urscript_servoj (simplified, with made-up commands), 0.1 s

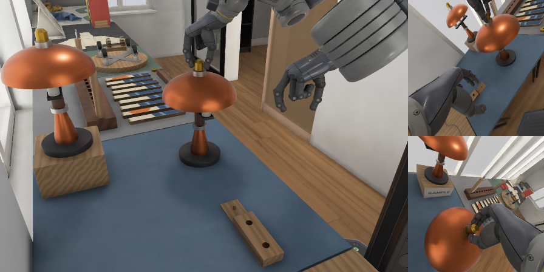R joints -4 55 -59 76 10 -99 75, 551 27 1078, 0 0 -100, 94 -34 0, 25, tips 14 26 125, 24 66 126, 6 65 126, -10 43 56, -22 41 51. L joints 45 66 -133 138 9 -100 115, 295 142 1033, 0 0 -100, -98 -20 0, 55, tips 15 -12 124, 24 -82 126, 6 -82 126, -10 -40 66, -22 -39 59. Torso joints 750. Base. Camera 379 851 1348, 16 -85 -51, -98 -19 0
right: servoj([-0.0685, 0.9654, -1.0262, 1.3210, 0.1661, -1.7215, 1.3096])
right: rq_move(190)
right: set_thumb([0.014, 0.026, 0.125])
right: set_index([0.024, 0.066, 0.126])
right: set_middle([0.006, 0.065, 0.126])
right: set_ring([-0.010, 0.043, 0.056])
right: set_little([-0.022, 0.041, 0.051])
left: servoj([0.7935, 1.1456, -2.3180, 2.3999, 0.1511, -1.7488, 2.0090])
left: rq_move(108)
left: set_thumb([0.015, -0.012, 0.124])
left: set_index([0.024, -0.082, 0.126])
left: set_middle([0.006, -0.082, 0.126])
left: set_ring([-0.010, -0.040, 0.066])
left: set_little([-0.022, -0.039, 0.059])
set_torso([0.750])
set_base([0.000, 0.000, 0.0000])

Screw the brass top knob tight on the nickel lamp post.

right: servoj([-0.0210, 0.9515, -1.0416, 1.3665, 0.1920, -1.6623, 1.2068])
right: rq_move(168)
right: set_thumb([0.015, 0.023, 0.125])
right: set_index([0.024, 0.070, 0.126])
right: set_middle([0.006, 0.070, 0.126])
right: set_ring([-0.010, 0.040, 0.060])
right: set_little([-0.021, 0.039, 0.054])
left: servoj([0.7932, 1.1455, -2.3182, 2.4007, 0.1507, -1.7498, 2.0093])
left: rq_move(107)
left: set_thumb([0.015, -0.011, 0.124])
left: set_ring([-0.010, -0.040, 0.065])
left: set_little([-0.022, -0.039, 0.060])
set_base([0.000, 0.000, 0.0004])
